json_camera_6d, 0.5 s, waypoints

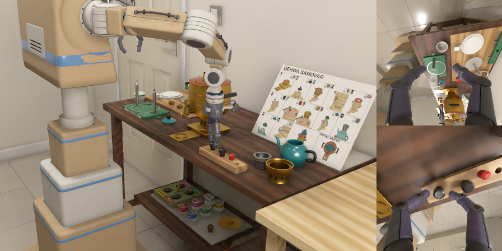R 87 56 1480, -2 94 34, 19 34 -92, 38, tips 0 -28 146, 0 27 146. L -275 -368 2051, 12 98 13, 88 -16 45, 56, tips 0 37 146, 0 -36 147. Base. Camera 1392, 1 -94 -34
{"right": {"position": [0.087, 0.056, 1.480], "rotation": [0.981, -0.053, 0.188, 0.195, 0.340, -0.920], "gripper": 0.038, "thumb": [0.000, -0.028, 0.146], "index": [0.000, 0.027, 0.146]}, "left": {"position": [-0.275, -0.368, 2.051], "rotation": [-0.462, -0.061, 0.885, 0.879, -0.163, 0.448], "gripper": 0.056, "thumb": [0.000, 0.037, 0.146], "index": [0.000, -0.036, 0.147]}, "base": [0.000, 0.000, 0.000]}

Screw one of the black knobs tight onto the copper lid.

{"right": {"position": [0.088, 0.058, 1.480], "rotation": [0.981, -0.054, 0.188, 0.195, 0.341, -0.920], "gripper": 0.028, "thumb": [0.000, -0.022, 0.146], "index": [0.000, 0.023, 0.146]}, "left": {"position": [-0.275, -0.368, 2.051], "rotation": [-0.462, -0.061, 0.885, 0.879, -0.163, 0.448], "gripper": 0.056, "thumb": [0.000, 0.037, 0.146], "index": [0.000, -0.035, 0.147]}, "base": [0.000, 0.000, 0.001]}
